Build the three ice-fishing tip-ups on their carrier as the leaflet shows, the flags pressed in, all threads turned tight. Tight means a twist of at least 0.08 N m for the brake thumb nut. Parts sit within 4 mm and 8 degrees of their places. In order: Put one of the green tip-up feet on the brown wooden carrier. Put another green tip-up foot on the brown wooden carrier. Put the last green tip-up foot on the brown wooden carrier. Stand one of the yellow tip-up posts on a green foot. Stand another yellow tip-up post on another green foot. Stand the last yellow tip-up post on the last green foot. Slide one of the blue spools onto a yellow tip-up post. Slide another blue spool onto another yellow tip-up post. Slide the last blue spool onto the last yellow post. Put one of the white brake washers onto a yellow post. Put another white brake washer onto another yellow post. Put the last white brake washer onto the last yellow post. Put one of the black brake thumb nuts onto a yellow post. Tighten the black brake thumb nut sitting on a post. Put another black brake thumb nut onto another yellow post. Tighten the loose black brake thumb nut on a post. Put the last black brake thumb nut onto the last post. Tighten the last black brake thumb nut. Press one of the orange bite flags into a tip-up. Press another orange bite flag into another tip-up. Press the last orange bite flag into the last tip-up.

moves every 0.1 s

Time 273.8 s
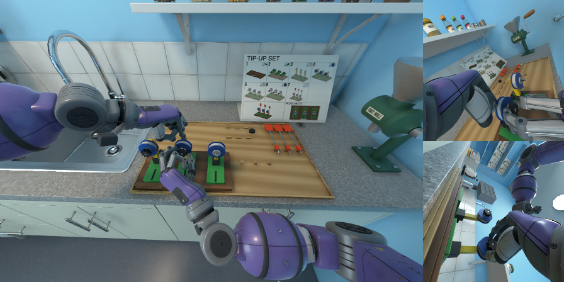C544 R484573316501496600408460500031t515524624i523569626m507570626r490540566e580590264 L483568327532594513426533442000t521456580i517450625m506456574r490460566e388528266 E502544

R500500500499502450500e504472534
R499500501499501451500
R499501501499501450500t500504500i500495500m500496500e484464543
R500502500499502451500t500505500i500493500m500494500
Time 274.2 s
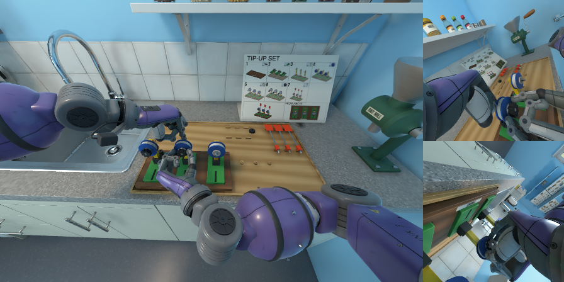C544 R483573316501496600405532502027t515526624i524567626m507568626r490540566e578577280 L483568327532594513426533442000t521456580i517450625m506456574r490460566e388528266 E502544

R500501500499502450500t500505500e465466537
R500502501498502451500t500505500m500496500
R499501501499502456500t500504499i500497499m500499499
R499500501499501473500t500508497i499495498m500497498r500500497
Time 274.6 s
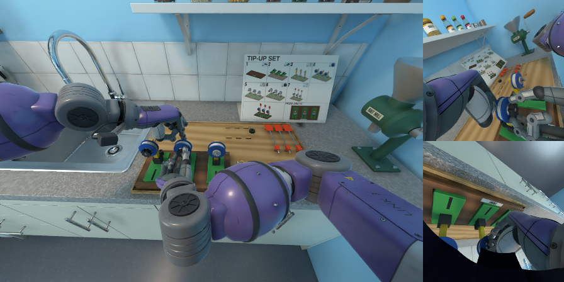C544 R484573316500495600441580504021t515528625i524564626m507564626r490540566e562564293 L483568327532594513426533442000t521456580i517450625m506456574r490460566e388528266 E502544

R500500501499501496500t500508497
R500501501499500525500t500509498i499494499m499496499r500500497 Li499495501
R500501501500499546500r500500497e540528477
R500500500500498556500
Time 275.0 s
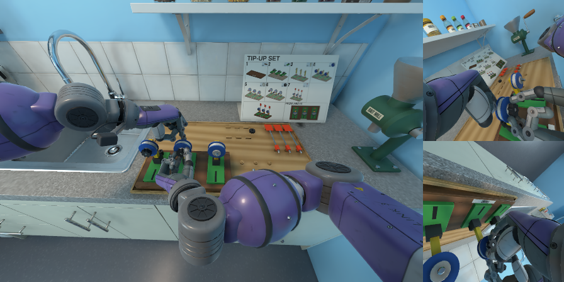C544 R483573316501497600415553503020t515528624i524562626m506564625r490540561e569569289 L483568327532594513426533442000t521456580i517450625m506456574r490460566e388528265 E502544

R500499500501498557500m500496499r500500497 Li499495501
R500500501501498556500e528540452
R500500500502498555500r500501497e516537452
R500500500502498553500
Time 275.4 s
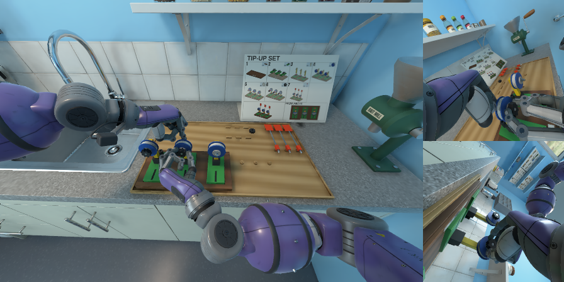C544 R484573316502497600404474501019t515529624i524563626m506563625r490541558e581585270 L483568327532594513426533442000t521456580i517449625m506456574r490460566e388528265 E502544

R500501500502497552500
R499501500501498552500i499494498r500501499e480525471
R499501500501498553500
R500500501501498555500e462515491
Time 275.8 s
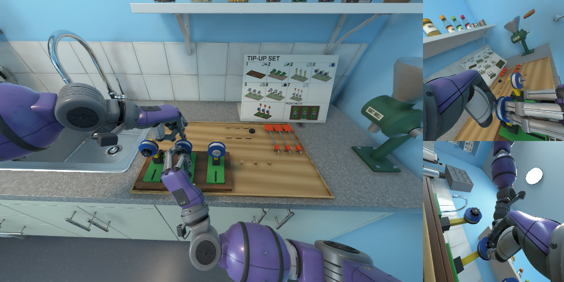C544 R483574316501497600449414498019t513529624i524562626m506564626r490542557e573597257 L483568327532594513426533442000t521456580i517450625m506456574r490460566e388528266 E502544

R500500500501498556500t502507498i499495498r500501499
R500500500501498557500t501503499i500498499m500498499
R500500500501499555500t500499500i499500500m500501500r500499500e448507493
R500500500501499537500t500499500i500501500r500499501
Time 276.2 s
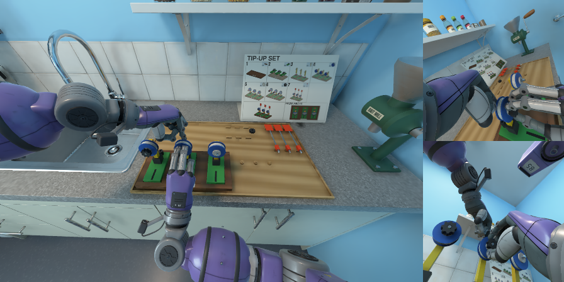C544 R483573316501496600526403496021t513528624i524564626m506565626r490542556e553601253 L483568327532594513426533442000t521456580i517449625m506456574r490460566e388528266 E502544

R500501500500500516500t500498500i500502500m500502500
R500501501t500498500i500502500m500502500
R500500501t500495500i500505500m500504500
Rt501497500i499507499r500499504
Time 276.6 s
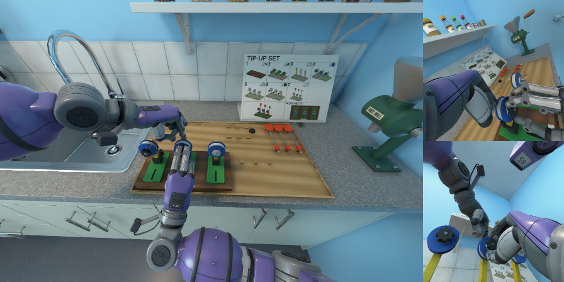C544 R484573316502497600533406496028t513525624i524568626m506568626r490542557e549601253 L483568327532594513426533442000t521456580i517449625m506456574r490460566e388528265 E502544

Ri500504499r500499505
Ri500501500r500499506
Rt501500500r500499505
hold
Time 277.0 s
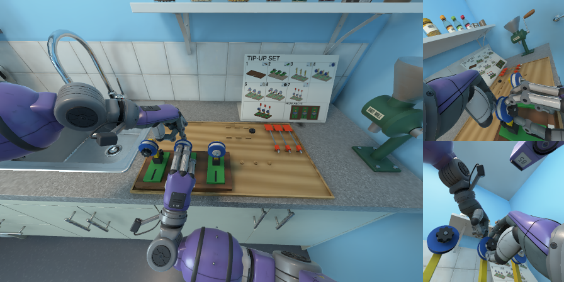C544 R484573316502497600532405496031t514524624i524570626m506570626r490540564e549601253 L483568327532594513426533442000t521456580i517449625m506456574r490460566e388528265 E502544

R500500501500500493500r500500502
R500500501499500474500
R500501501499501458500
R501501501500502453500
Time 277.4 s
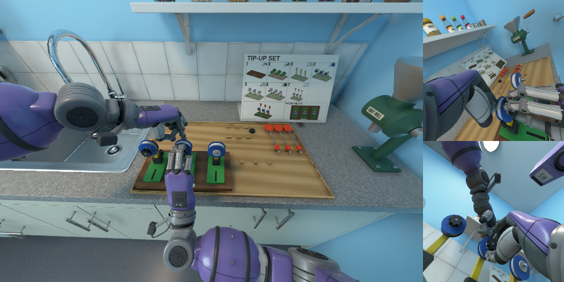C544 R483573316502497600490401498031t515524624i524570626m506570626r490540566e558601254 L483568327532594513426533442000t521456580i517449625m506456574r490460566e388528265 E502544

R500500500500502452500e543490508
R500500500499501451500
R500500501499501450500
R500500501499501451500e528486509
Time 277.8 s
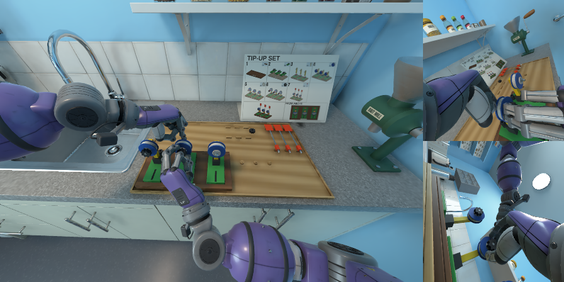C544 R483573316502498600433426500031t515524624i524570626m506570626r490540566e574597256 L483568327532594513426533442000t521456580i517449625m506456574r490460566e388528265 E502544

R500500500500501451500e521482519
R500500500500501451500e513477530 Li499496500
R500500501499502450500
R500501501499502449500e493468545
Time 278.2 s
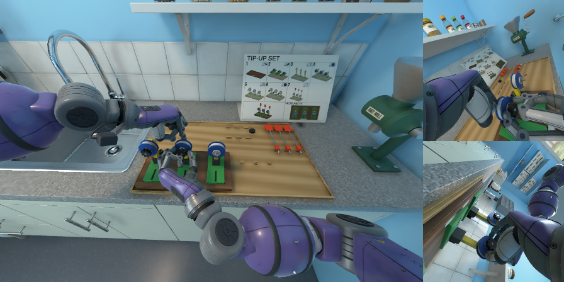C544 R484573316502496600401489502031t515524624i524570626m506570626r490540566e580588267 L483568327532594513426533442000t521456580i517450625m506456574r490460566e388528266 E502544

R499502500499501450500t500504501i500495500m500495500
R499502501498501450500i500494500m500494500
R499501501498502450500t500505500i500494500m500494500e463468539
R499501500499502451500t500502499i500499499m500499499
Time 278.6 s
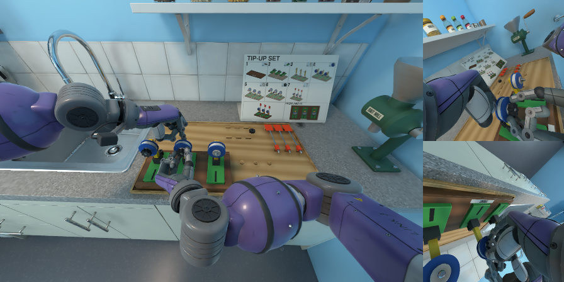C544 R483573316501496600425565504022t515527625i524564626m506564626r490540566e570574285 L483568327532594513426533442000t521456580i517450625m506456574r490460566e388528266 E502544

R500500500499502458500t501506498i500498499m500498498r500500499
R500500500498502477500t501509498i499497499m500497498r500500497
R500501501499501503500t500508498i499496499
R500501501500499530500r500500497 Li499495501
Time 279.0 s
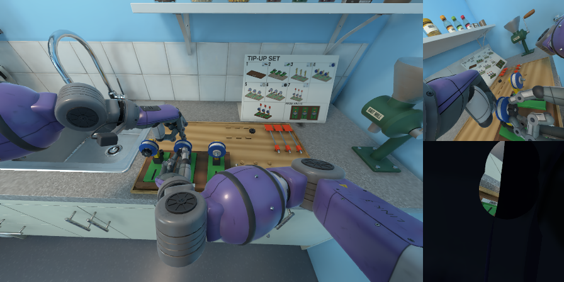C544 R484573316502496600439579504020t515529624i523563625m506564625r490540563e561568291 L483568327532594513426533442000t521456580i517450625m506456574r490460566e388528266 E502544

R500501501500498548500m500496499r500500497e542529472
R500500501500498557500
R500500500501498558500r500500497e538537453
R500500500502498557500
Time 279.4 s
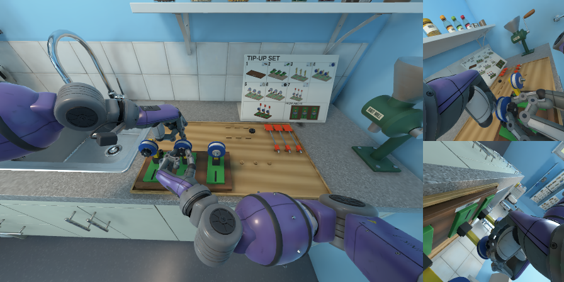C544 R484573316503498600402520503019t514529624i523563625m506563625r490540560e577582276 L483568327532594513426533442000t521456580i517450625m506456574r490460566e388528265 E502544

R500500500502498556500r500501497e512537446
R500501500502497552500
R499502500502497550500
R499502500502498549500r499501499e479520473
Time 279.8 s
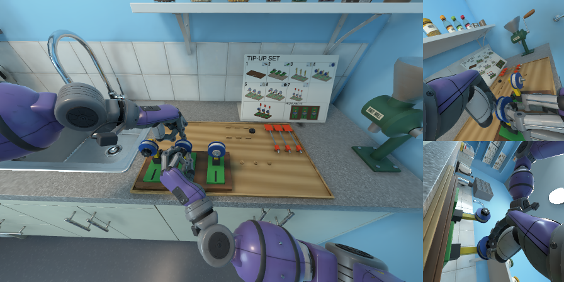C544 R484573316502498600422438500019t514529624i523563625m506563625r490541557e577596255 L483568327532594513426533442000t521456580i517449625m506456574r490460566e388528266 E502544

R499501500502498550500
R499501500502498553500
R499501500501498555500t502506499r500501499e457509497
R499500500501498557500t501502500i500499500m500498500r500501500
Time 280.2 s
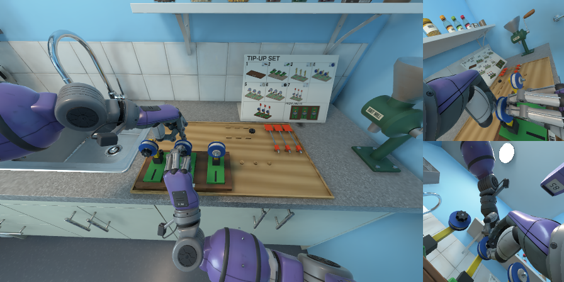C544 R484573316501497600489401497019t514529624i523564625m506564625r489543556e562601251 L483568327532594513426533442000t521456580i517450625m506456574r490460566e388528266 E502544

R499500500501498555500t500499500i500501500m500501500r500499500
R500501500501499537500t500499500r500499501
R500501500500500516500t500498500i500502500m500502500
Rt500498500i500503500m500502500
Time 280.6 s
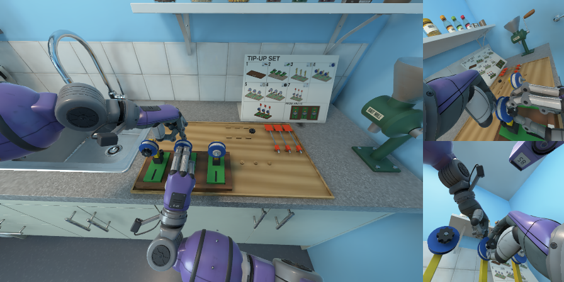C544 R483573316501496600533406496024t514527624i524566625m506566626r489542557e548603249 L483568327532594513426533442000t521456580i517449625m506456574r490460566e388528266 E502544

Rt500497500i500503500m500503500
R500500501m500503500r500500501
Rt501498500i500502500r500499505
Rr500499505
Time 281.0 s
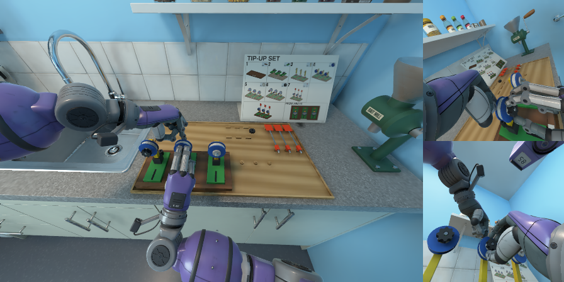C544 R483573316501497600533406496029t514525624i524569625m506569626r489541560e548603249 L483568327532594513426533442000t521456580i517450625m506456574r490460566e388528266 E502544

R500500501r500499506
R499500502r501499505
R499500502500500492500
R499500502499501473500r500500502
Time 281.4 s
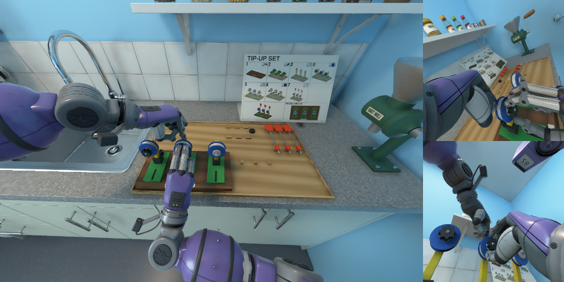C544 R483573316501497600524403497030t514524624i524569625m506569626r490540566e549603249 L483568327532594513426533442000t521456580i517449625m506456574r490460566e388528266 E502544

R500500501499501457500
R501500501499501451500e547495508
R501501501500501451500
R500501501500501450500
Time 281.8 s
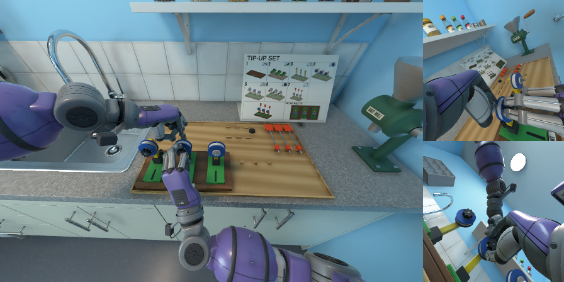C544 R483573316502497600454411498030t514524624i524569625m506569626r490540566e566601252 L483568327532594513426533442000t521456580i517450625m506456574r490460566e388528265 E502544

R500500500500502451500e532491501
R500499500499502452500e526488509
R500499501499501453500e521483522
R500500501500501454500e515478533
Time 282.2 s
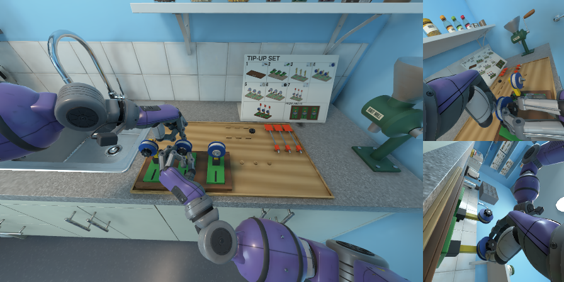C544 R483573316502497600407462501030t514524624i524569625m506569626r490540566e577595256 L483568327532594513426533442000t521456580i517449625m506456574r490460566e388528266 E502544

R500501501499501453500
R500501501499502452500e495470546
R499502500499502450500t501503500i500497500m500495499
R499502500498502449500t501504500i500496500
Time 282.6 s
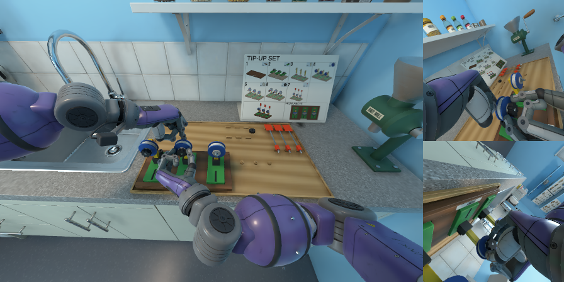C544 R483573316502495600403524504029t515525624i524569625m506568625r490540566e576583275 L483568327532594513426533442000t521456580i517449625m506456574r490460566e388528266 E502544

R499502500498501451500i500496500m500495500e466469540
R499500501498501451500t500498500i500496500m500497500
R500500501499502457500t499501500i500501500m500501500
R499500500499502476500t500509498i500497499m500497498r500500498
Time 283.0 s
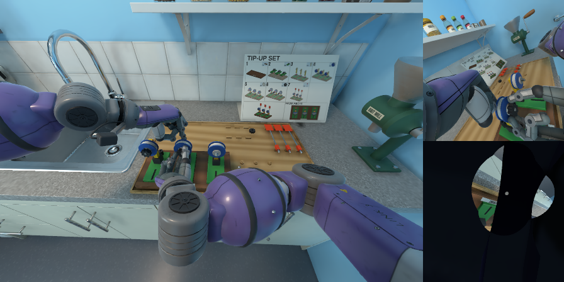C544 R483573316501495600445583505023t515526624i524565625m506564625r490540566e561571289 L483568327532594513426533442000t521456580i517450625m506456574r490460566e388528265 E502544

R500500501499501500500t501516496i499494498m500494497r500500497
R500501501499500528500t501518495i499492498m500492497
R500501501500499548500m500494498r500500497
R500501501501498556500t502517495i499493498r500500497e545533460
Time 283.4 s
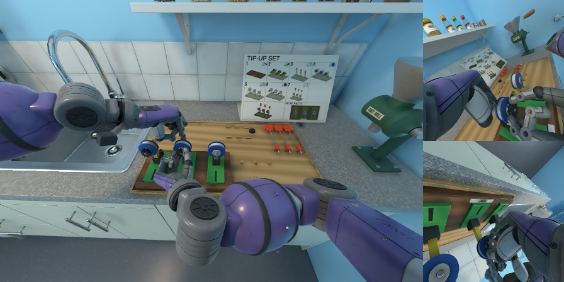C544 R483573316503497600414550504018t513529624i524563625m507562624r490540562e568577284 L483568327532594513426533442000t521456580i517450625m506456574r490460566e388528265 E502544

R500501501501498556500t504517495m499494498
R500500501501498557500r500501497e526536446
R500501501502497556500
R500501500503497551500
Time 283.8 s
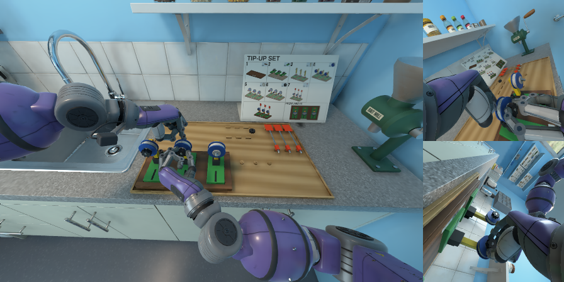C544 R484573317503497600404472502018t514529623i524563625m506562624r490541559e578592262 L483568327532594513426533442000t521456580i517450625m506456574r490460566e388528266 E502544

R499502500502498547500r500501497e486528454
R498502500501498542500 Li499495501
R498501500502497537500
R499501500502498534500
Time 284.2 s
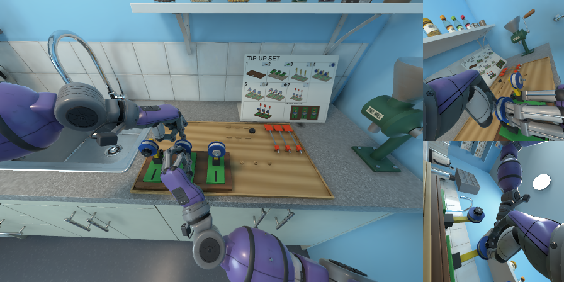C544 R484573316502497600436423499018t513530623i524563625m506562624r490542556e572600248 L483568327532594513426533442000t521456580i517450625m506456574r490460566e388528266 E502544

R499501500501498533500e480504502
R498501500501498534500
R498500500501498534500t507515496m500492497r500501500
R498500500501498535500
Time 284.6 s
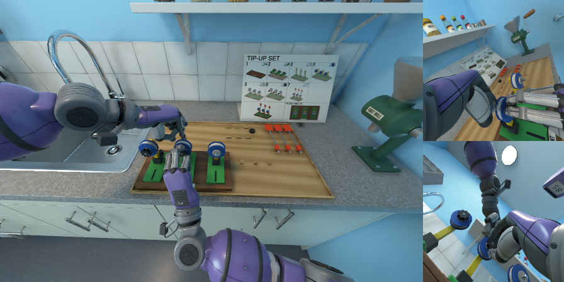C544 R483573316502497600475403497018t511530623i524563625m506563625r490542556e563602249 L483568327532594513426533442000t521456580i517450625m506456574r490460566e388528265 E502544

R499500500500499534500
R499500500500499528500
R499501500500499520500t510516495
R498500500501499513500 Li499494501
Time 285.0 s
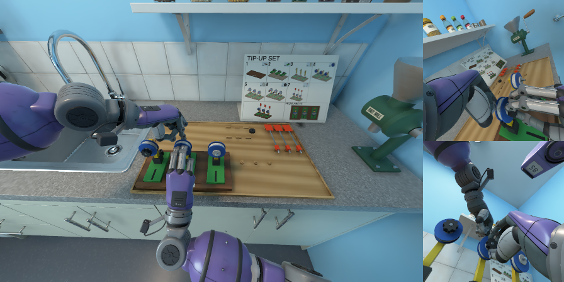C544 R484573316501497600516401497017t510531623i524563625m506562624r490543556e552603248 L483568327532594513426533442000t521456580i517450625m506456574r490460566e388528266 E502544

R500500501500500497500t512516496i498493498 L500500501500500500500
hold
hold
hold
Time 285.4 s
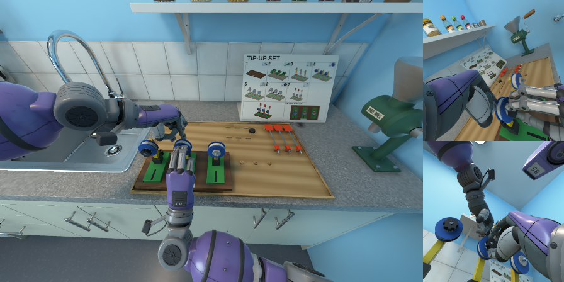C544 R484573316501497600511401497017t512531623i524563625m506562624r490543556e553603247 L483568327532594514426533442000t521456580i517450625m506456574r490460566e388528265 E502544

Rt512515495i498491497 Li499493501
Rt509511497i499494498m500495498
Rt502503499i500498499m500498499 Li499494501
Rt500499500i500501500m500501500
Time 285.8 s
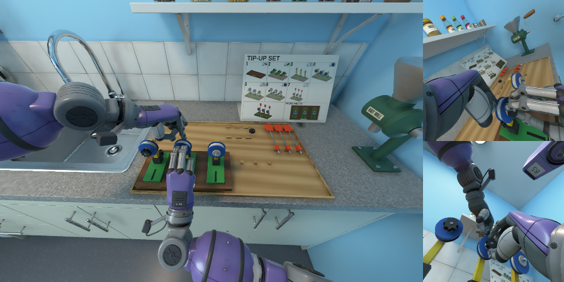C544 R484573316501497600511401497018t512530623i524564625m506562624r490543556e553603247 L483568327532594513426533442000t521456580i517449625m506456574r490460566e388528265 E502544

Rt500499500i500502500m500502500
Rt501498500i500502500m500502500
Rt501498500i500503500m500502500
Rt501496500i500503500m500504500 L500501500i499495501
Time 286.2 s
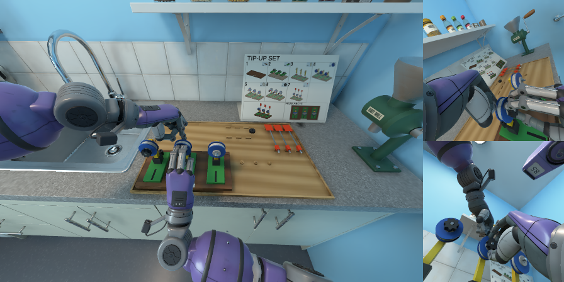C544 R484573316501497600511401497024t511527623i524567625m506565625r490543556e553603247 L483568327532594513426533442000t521456580i517449625m506456574r490460566e388528265 E502544

Rm500503500
hold
R500500499t501498500i500502500m500503500r500499502 L500499500i500496501
R500500493t502498500i499502500r500499505 L500494500
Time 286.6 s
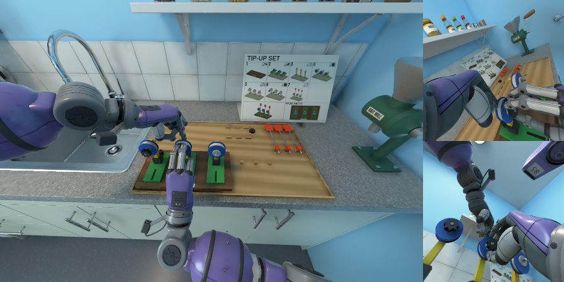C544 R484573316501497600512401497029t512525623i524569625m506568625r490543557e553603247 L483568327532594513426533442000t521456580i517449625m506456574r490460566e388528265 E502544

R501500486t503498501m500503501r500498506 L500487501
R502499476499502501500i500501501r500498506 L498479501i500502499
R503496470498503502500r500499505 L495476501i500503499
R506491472498503503500i500501500 L488480503i500502499
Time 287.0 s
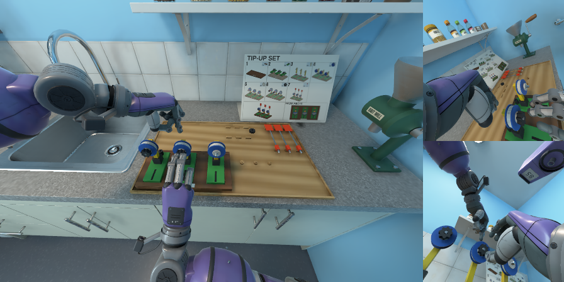C544 R485572305504499600513401499033t514523624i524571626m506571626r490540565e553605241 L481559327532594514426533442000t521456580i517453624m506456574r490460566e387526265 E502544

R511488479498503503500 L481487505
R517483489498503503500 L471494508
R522479499497503503500 L462499511i500498501
R527476511495503503500 L456503512i500498501
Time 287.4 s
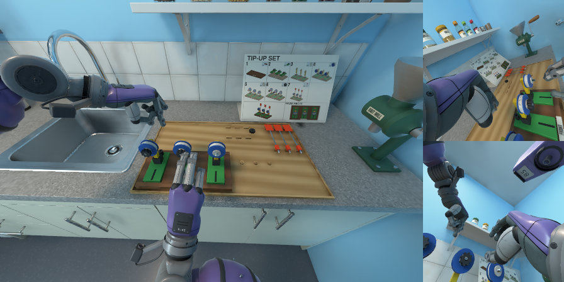C544 R493564302508504600518402503034t514523624i524571625m506571626r490540566e556606237 L468556331532594513426533442000t521456580i518454624m506456574r490460566e385526259 E502544

R531475521493503504500 L452505513
R533478529492504505500e507498510 L451507513
R534481535490504505500e505497513 L451507514
R534487539489503505500e504497514 L453507514
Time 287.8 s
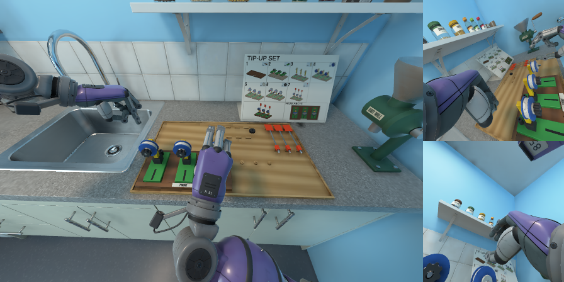C544 R507556315512518598525404515034t514523624i524572625m506571626r490540566e559605240 L447559337532594513426534442000t521456580i518452625m506456574r490460566e382528252 E502544

R535493541487503506500e502496514 L452506513
R534498543486503506500e500496516 L454507512
R531502543485503506500e501493522 L459506511
R531506544483503506500e511487534 L470505509
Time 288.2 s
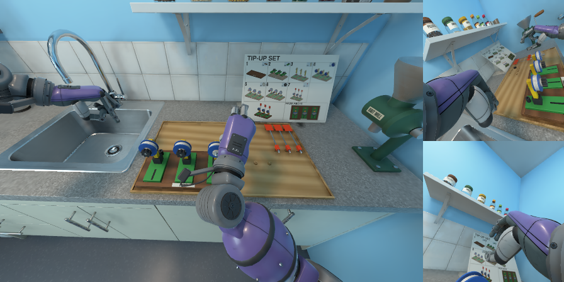C544 R521556333513540591534412533034t514523624i524572625m506571626r490540566e560603247 L428562342532594514426534442000t521456580i518452625m506456574r490460566e382529251 E502544

R531509544481503506500e519480542 L482502506
R531511544479503506500e514481537 L493501503
R531513544478502506500e505483531
R529516543477502506500e508480531
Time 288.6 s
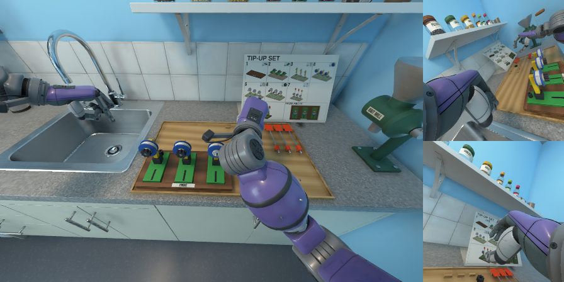C544 R534562351511566574542429556034t514523624i524572625m506571626r490540566e566595262 L425562343532594513426533442000t521456580i518452625m506456574r490460566e382529252 E502544

R529519543476502506500e511475534
R529521542474503506500e505475532 L500500500
R527526539473503505500e498477528
R522530534474502505500e501474527
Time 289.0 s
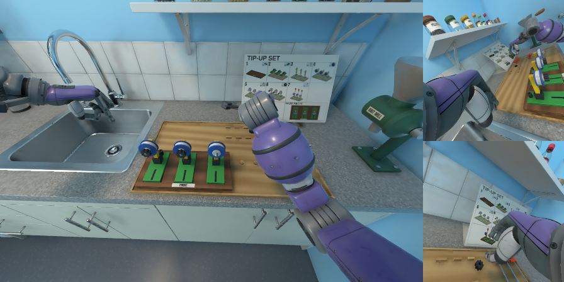C544 R546573367507589545549458576034t514523624i524572625m506571626r490540566e568585276 L425562343532594513426533442000t521456580i518452625m506456574r490460566e382529252 E502544

R518534528474502505500e503473525
R516538523473502505500e500473524
R510538517475502504500e498474521
R505531510481502503500e496480516
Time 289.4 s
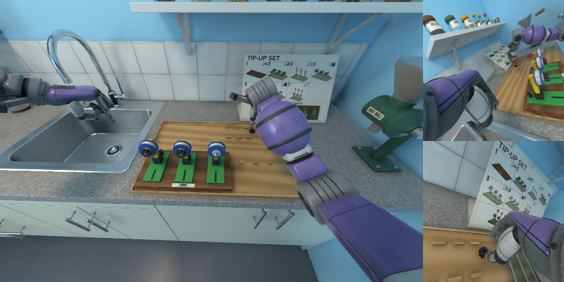C544 R551588374502600509553491584034t515523624i524572625m506571626r490540566e568574286 L425562343532594513426533442000t521456580i518452625m506456574r490460566e382529252 E502544

R503521505487501502500
R501512501493501501500
R501504500
R500500500500500500500
hold
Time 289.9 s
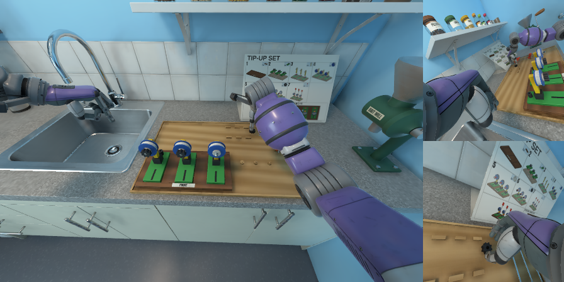C544 R551593375500600500554500584034t514523624i524572625m506571626r490540566e566570288 L425562343532594513426533442000t521456580i518452625m506456574r490460566e382529252 E502544

R500502501
R501508501
R501513501t500503500i500497500m500496500
R501513501t500505500i500496500m500495500
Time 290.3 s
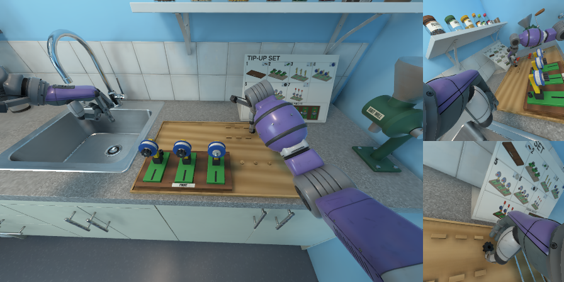C544 R552596375500600500554500584032t515523624i524571625m506570626r490540566e566571288 L425562343532594513426533442000t521456580i518452625m506456574r490460566e382529252 E502544

R500510500i500496500m500494500
R499506500t500504500i500495500m500494500
Rt500498500i500495500m500494500
R500500500i500495500m500499500
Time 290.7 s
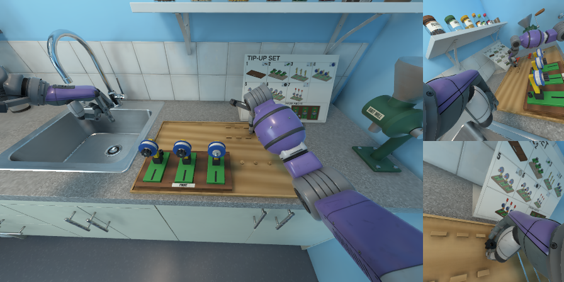C544 R551598375500600500554500584022t515527624i524565625m506563626r490540566e566572287 L425562343532594513426533442000t521456580i518452625m506456574r490460566e382529252 E502544

Ri500495500
Ri500495500
Rt501502500i500499500m500499500
Rt501508499i499499499m500496499
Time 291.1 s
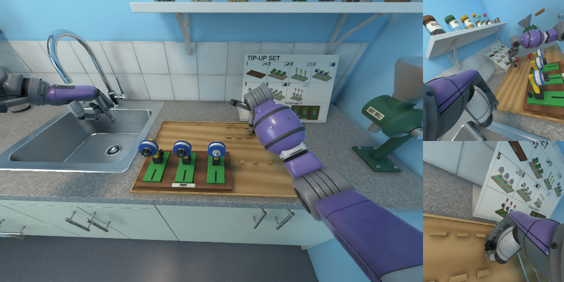C544 R551598375500600500554500584023t514524624i524561626m506563626r490540566e566572287 L425562343532594513426533442000t521456580i518452625m506456574r490460566e382529252 E502544

Rt501511498i499498499m500495498r500500497
Rt501507499m500497499
Rt501507499i500495499m500496499r500500497
Rt501508498r500500497
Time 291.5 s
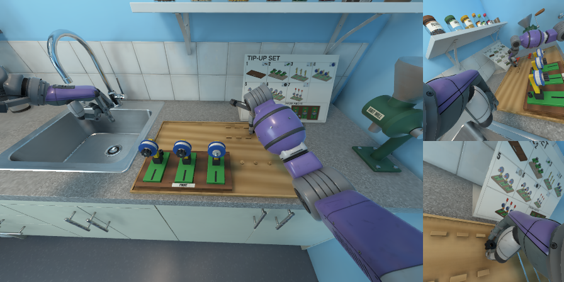C544 R551598375500600500554500584020t515527624i524562626m506561625r490540563e566572287 L425562343532594513426533442000t521456580i518452625m506456574r490460566e382529252 E502544

Rt501510498i499494498m500495498
Rr500501497
R500498500500499499500r500501497
R499493500501498498500t501511497
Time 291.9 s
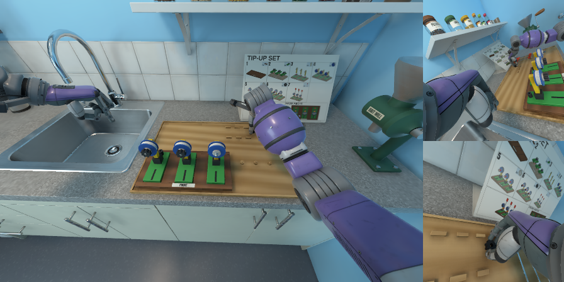C544 R551598375501600500553500584019t515527625i524561625m506561625r490541559e566572287 L425562343532594513426533442000t521456580i518452625m506456574r490460566e382529252 E502544

R498483498503495495500r500501498
R497472495506491490500i499494498r500501498
R494467491508487487500t501511497
R491467485509485484500r500501499
